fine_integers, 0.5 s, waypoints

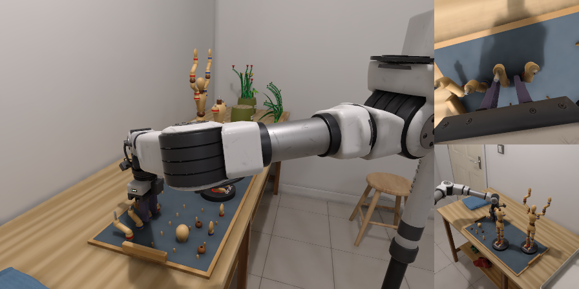R 792 -39 32, -1 -1 -100, 0 -100 1, 32. Base. Camera 395 523 486, 30 -89 -34, -94 -33 1
79247,-3861,3166,31276,47,-139,3200,0,0,0

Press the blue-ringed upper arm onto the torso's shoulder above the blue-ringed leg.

79266,-3846,2632,31278,54,-98,0,-4,0,0
